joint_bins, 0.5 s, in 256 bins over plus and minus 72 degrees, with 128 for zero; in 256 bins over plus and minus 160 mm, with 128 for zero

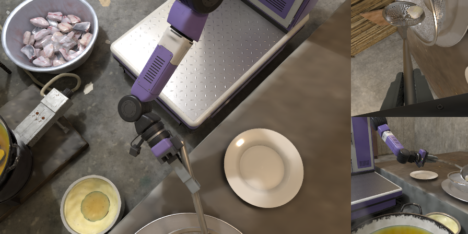R joints 57 -23 -53 70 66 -75 -15, 560 418 227, 12 98 -17, -31 -13 -94, 19. Torso joints 247. Camera 643 440 962, -23 -25 -94, -72 70 -1

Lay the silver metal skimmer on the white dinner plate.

132 129 126 123 132 126 132 0 128
